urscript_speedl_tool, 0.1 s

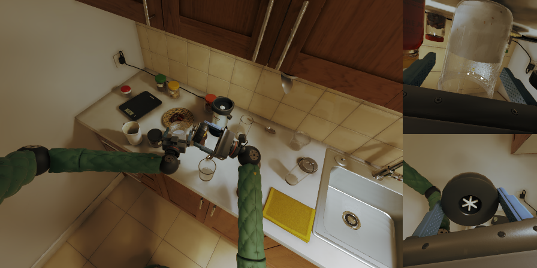R 31 557 422, -91 -28 30, 36 -23 90, 87. L -75 748 576, 13 15 98, -99 0 14, 109. Base. Camera 832, 4 80 60, 100 -5 0

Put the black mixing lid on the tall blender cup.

speedl(in_tool([0.000, 0.000, 0.000, 0.00, 0.00, 0.00]), a=5) # right
rq_move(76) # right
speedl(in_tool([0.000, 0.000, 0.000, 0.00, 0.00, 0.00]), a=5) # left
rq_move(3) # left
set_base([0.000, 0.000, 0.00])
